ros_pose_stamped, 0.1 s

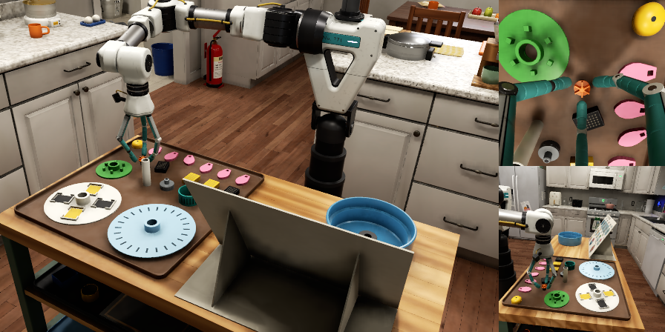R 436 -464 32, 0 0 -100, -83 56 0, 34, tips 0 -24 199, 20 12 200, -20 12 199. Base. Camera 1444 299 728, -80 -33 -50, -41 91 5
pose: {position: {x: 0.4363, y: -0.4644, z: 0.0320}, orientation: {x: -0.469, y: 0.883, z: -0.001, w: 0.001}}
gripper: {position: 0.0344}
thumb: {thumb_x: 0.0000, thumb_y: -0.0238, thumb_z: 0.1994}
index: {index_x: 0.0205, index_y: 0.0118, index_z: 0.1998}
middle: {middle_x: -0.0203, middle_y: 0.0115, middle_z: 0.1990}
base: {forward: 0.0000, left: 0.0000, turn_left: 0.000}

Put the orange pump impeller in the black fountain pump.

pose: {position: {x: 0.4362, y: -0.4644, z: 0.0319}, orientation: {x: -0.469, y: 0.883, z: -0.001, w: 0.001}}
gripper: {position: 0.0303}
thumb: {thumb_x: 0.0000, thumb_y: -0.0208, thumb_z: 0.1994}
index: {index_x: 0.0175, index_y: 0.0098, index_z: 0.1988}
middle: {middle_x: -0.0183, middle_y: 0.0105, middle_z: 0.1990}
